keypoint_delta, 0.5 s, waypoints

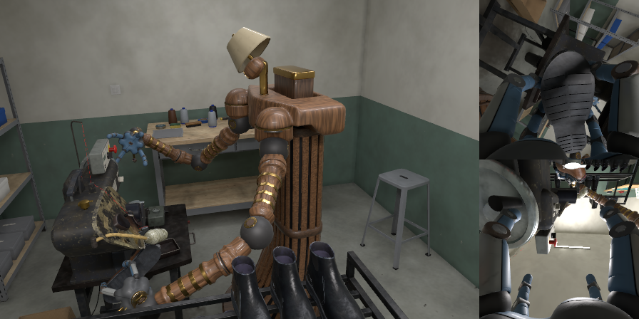R -587 601 1768, 11 0 -99, 71 -70 8, 195, tips 0 -105 180, 110 0 179, 0 110 179, -110 0 179. L -471 933 1155, -54 31 79, -83 -37 -42, 96, tips 0 78 178, 39 -7 178, 3 -38 178, -75 12 178. Base. Camera 1823, -1 36 93, 100 4 0

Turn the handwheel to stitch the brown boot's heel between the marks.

R418552485505503499500499500t500494498i500500500 L500499501514507508490499493t502465495i461528476m488540477r537464491 B500500500
